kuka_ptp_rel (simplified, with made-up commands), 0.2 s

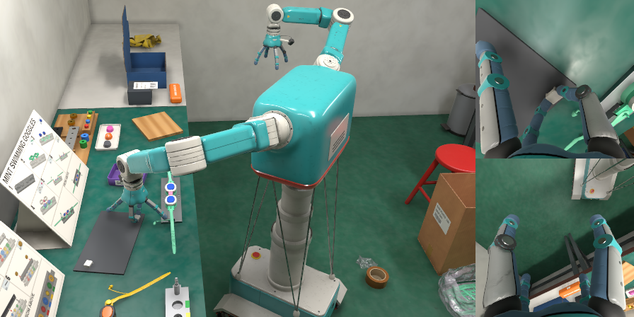R joints 116 104 -98 118 -67 94 169, 346 -420 255, -1 0 -100, 69 72 -1, 126, tips 0 -73 123, 72 0 123, 0 72 123, -72 0 123. L joints 68 99 -91 106 -84 60 -50, 364 524 19, -1 1 -100, 35 -94 -1, 15, tips 0 13 122, 95 0 110, 0 -16 123, -96 0 108. Torso joints 390. Base. Camera -464 1404 1043, 39 -74 -55, -87 -49 4

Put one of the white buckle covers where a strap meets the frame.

R: PTP_REL {A1 0.00, A2 0.05, A3 0.00, A4 0.02, A5 0.00, A6 0.00, A7 -0.02}
L: PTP_REL {A1 0.91, A2 1.61, A3 0.97, A4 1.22, A5 0.72, A6 1.32, A7 -0.71}
L: GRIP(0.7)
